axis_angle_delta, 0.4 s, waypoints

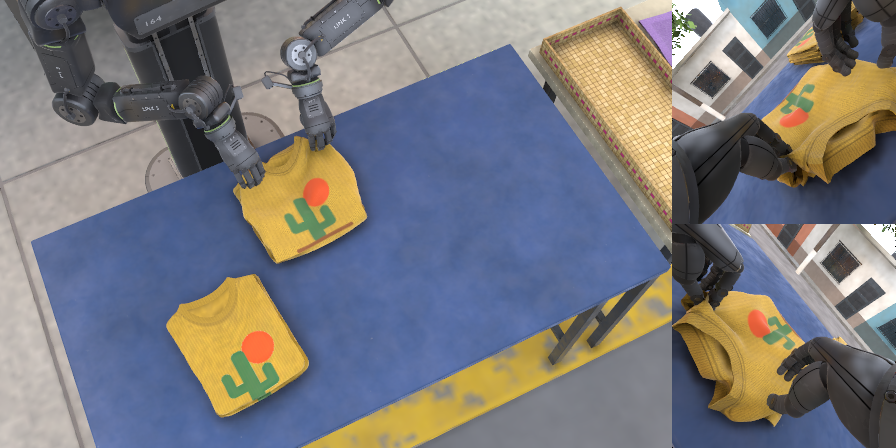R 342 -11 844, 5 1 -100, 97 22 5, 27, tips 12 20 104, 17 59 106, 3 59 105, -11 59 102, -23 61 91. L 345 141 830, 14 -3 -99, -97 20 -14, 0, tips 12 -33 105, 19 -42 106, 4 -42 106, -11 -38 102, -23 -40 92. Base. Camera 1172 -218 2268, -40 19 -90, 50 87 -4

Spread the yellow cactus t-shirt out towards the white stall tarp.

right position: -0.2 -0.1 -0.2; rotation: -0.16 0.99 0.01 1.0; gripper: 2.7; thumb: 0.0 -0.1 0.0; index: 0.0 0.0 0.0; middle: 0.0 0.1 0.0; ring: -0.1 0.0 0.1; little: 0.0 -0.1 0.1
left position: -0.2 0.0 -0.6; gripper: 0.0; thumb: 0.7 -4.3 -3.0; index: -0.5 2.7 -1.6; middle: 0.0 1.3 -0.8; ring: 0.0 0.0 0.0; little: 0.0 0.0 0.0
base: 0.0 0.0 0.0
